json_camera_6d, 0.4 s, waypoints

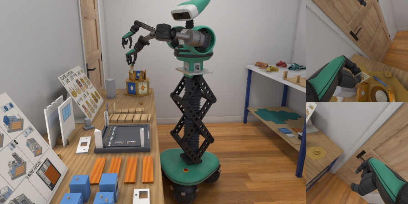R -230 -486 2176, 2 96 29, -99 6 -13, 19, tips 15 24 124, 15 71 125, 6 43 74, -10 40 66, -22 39 59. L -168 -295 1937, -6 95 30, 86 20 -46, 0, tips 15 -39 124, 24 -52 126, 6 -53 126, -9 -38 59, -22 -42 51. Base. Camera 513, -2 -96 -30
{"right": {"position": [-0.230, -0.486, 2.176], "rotation": [0.141, 0.285, -0.948, -0.990, 0.057, -0.130], "gripper": 0.019, "thumb": [0.015, 0.024, 0.124], "index": [0.015, 0.071, 0.125], "middle": [0.006, 0.043, 0.074], "ring": [-0.010, 0.040, 0.066], "little": [-0.022, 0.039, 0.059]}, "left": {"position": [-0.168, -0.295, 1.937], "rotation": [0.499, -0.230, 0.835, 0.864, 0.203, -0.461], "gripper": 0.000, "thumb": [0.015, -0.039, 0.124], "index": [0.024, -0.052, 0.126], "middle": [0.006, -0.053, 0.126], "ring": [-0.009, -0.038, 0.059], "little": [-0.022, -0.042, 0.051]}, "base": [0.000, 0.000, 0.000]}

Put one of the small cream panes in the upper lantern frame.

{"right": {"position": [-0.230, -0.486, 2.177], "rotation": [0.153, 0.284, -0.946, -0.988, 0.057, -0.143], "gripper": 0.019, "thumb": [0.014, 0.022, 0.124], "index": [0.015, 0.071, 0.125], "middle": [0.006, 0.044, 0.074], "ring": [-0.010, 0.040, 0.066], "little": [-0.021, 0.039, 0.059]}, "left": {"position": [-0.168, -0.286, 1.940], "rotation": [0.500, -0.226, 0.836, 0.864, 0.196, -0.464], "gripper": 0.001, "thumb": [0.018, -0.059, 0.116], "index": [0.021, -0.042, 0.122], "middle": [0.006, -0.043, 0.121], "ring": [-0.010, -0.038, 0.059], "little": [-0.021, -0.041, 0.052]}, "base": [0.000, 0.000, 0.000]}
